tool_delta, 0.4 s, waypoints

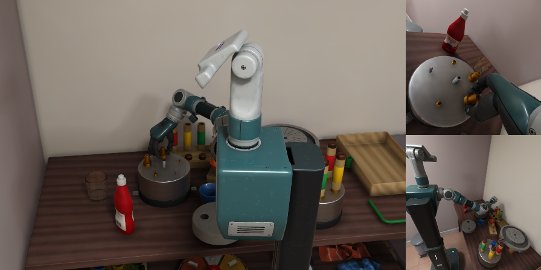R -143 1058 1648, 0 100 0, -86 0 -51, 24, tips 16 27 124, 24 66 125, 6 65 124, -10 43 56, -22 42 51. Base. Camera 2010, 0 51 86, 100 -1 0

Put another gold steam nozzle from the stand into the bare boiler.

R501497500499500597485t501518495i499493498m500493497r500500500l500500500 B500500500
